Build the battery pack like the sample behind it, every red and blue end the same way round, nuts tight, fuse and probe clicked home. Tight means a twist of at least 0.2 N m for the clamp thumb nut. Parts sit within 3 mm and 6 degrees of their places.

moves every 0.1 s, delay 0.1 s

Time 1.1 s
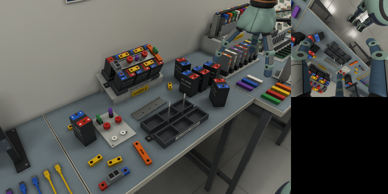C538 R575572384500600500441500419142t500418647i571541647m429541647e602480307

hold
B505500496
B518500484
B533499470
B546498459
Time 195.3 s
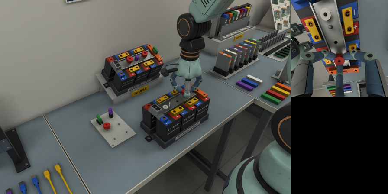C538 R538614398501600501519499598020t500482632i515509633m485509632e567485348

R501499498500557501500
R501499498501557500500
R501499498501556500500
R501499498501556500500
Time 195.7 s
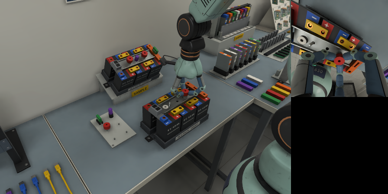C538 R538614398501600500586499552020t500481632i516509633m485509632e567485348

R500499498501556501500
R500499498501557501500t500504498i492497496m505494496
R500499498500557500500t500501500i497499499m502498499
R500499499500549500500t500499500i501501500m499501500
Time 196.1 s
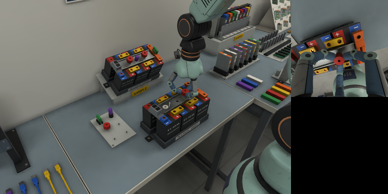C538 R538614398501600501596499471020t500481632i516508633m485509632e567485348

R500499499500509500500t500497500i503502500m497502500
R500500499500468500500t500497499
R500500499500449499500
R500500500500444499500
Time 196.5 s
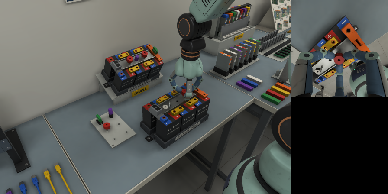C538 R538614397501600500589499455026t500478633i518510633m483511633e567485348

R500500500499444500500i501501500m498501500
R500500500499444500500
R500500500499444500500
R500500500500443499500t500501501m499500500
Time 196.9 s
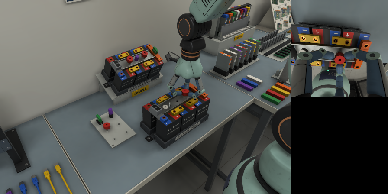C538 R538614397501600500594499535029t500477632i519511633m481511633e567485348

R500500501500444499500
R500500500499445500500
R500500500499444500500
R500500500499445499500
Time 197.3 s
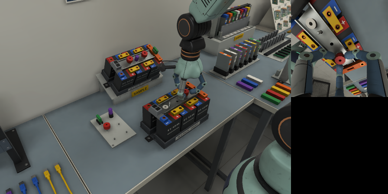C538 R538614397501600501536499593029t500478633i520511633m481511633e567485348

R500500500500444499500
R500500500499444500500
R500500500499445500500
R500500500500444499500
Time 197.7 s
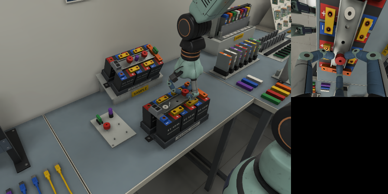C538 R538614397501600500456500590029t500478633i520511633m481511633e567485348

R500500500500444499500
R500500500499444499500
R500500500499444499500
R500500500499445500500
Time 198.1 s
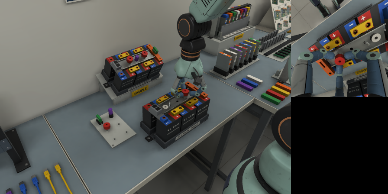C538 R538614397501600501404501527029t500478633i520511633m481511633e567485348

R500500500499444500500
R500500500500443500500
R500500500500444499500
R500500500500444499500
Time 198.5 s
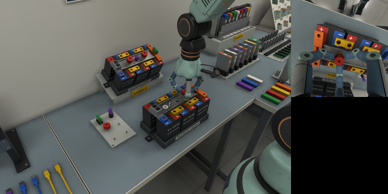C538 R538614397501600500415501448029t500478633i520511633m481511633e567485348

R500500500499445499500
R500500500499445500500
R500500500499444500500
R500500500500448500500t500505500i495497500m504497500
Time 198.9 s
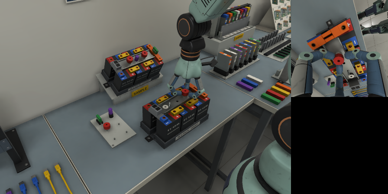C538 R538614397501600500482500402029t500478633i520511633m481511633e567485348

R500500500500465500500
R500500500500485500500t500500499i495497500m504497500
Rt500499499i495497499m502499500
Rt500502498i497499498m502499498
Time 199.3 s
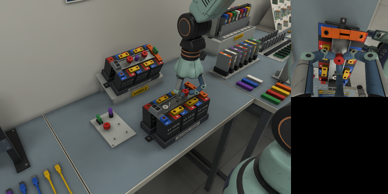C538 R538614397501600500534500406023t500480633i516509633m483509633e567485348

Rt500506498i495498496m505497497
Rt500507497i493497495m507497496
R500500500500504500500i492496495m508496496
R500500499500523500500t500509495i488493492m512494492
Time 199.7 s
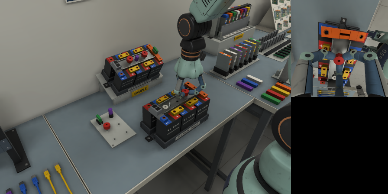C538 R538614397501600500534500406021t500480633i515508633m484509632e567485348

R500500499501544500500t500510494i487493490m513493491
R500499500501553500500t500511493i485493489m513492490
R500499500500555500500t500512493i484492488m514490489
R500499500500556501500t500513492i483492487m516489488
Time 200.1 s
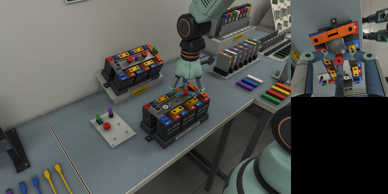C538 R538614397501600501481501402020t500481632i515507632m485509632e567485348

R501499500501556501500m516489487
R501499500501557500500
R501499500500557500500
R501499500501556501500
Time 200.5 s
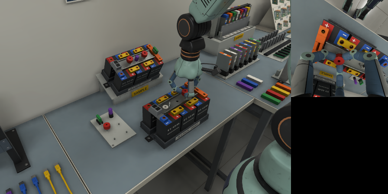C538 R538614397501600501414501449020t500481633i515508632m485510632e567485348

R501499500501557501500
R501499499501557500500
R501499499500556500500
R502499499500556501500
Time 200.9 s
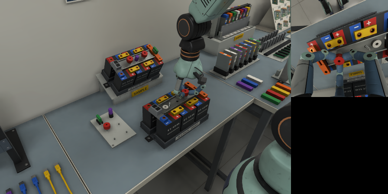C538 R538614397501600501405501530020t500482632i515508633m485510632e567485348

R502499499501557501500
R502499499501556500500
R502499499500556500500i482491486m515487486
R502499499500556500500
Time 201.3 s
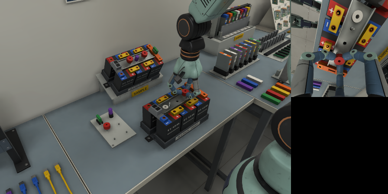C538 R538614397501600501458500591020t500482632i515508633m485510632e567485348

R502499499501556500500
R502499498501556500500
R502499498501557501500
R502499498501556501500
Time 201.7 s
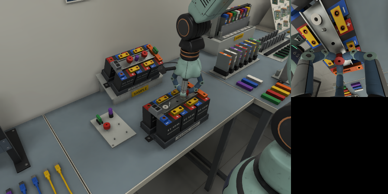C538 R538614398501600500539499592020t500482632i515508633m485510632e567485348

R501499498500556500500
R501499498500556500500
R501499498501556500500
R501499498501556500500
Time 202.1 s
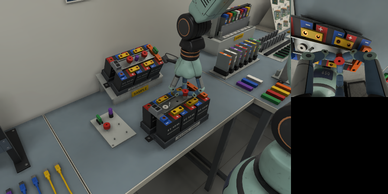C538 R538614398501600500595499532020t500482632i515508633m485510632e567485349

R501499498500557500500t500509495i485493490m512490491
R501499498500556500500t500503498i495498497m504496497
R500499498501549500500t500499500i501501500m499501500
R500499498501510500500t500497500i503502500m497502500
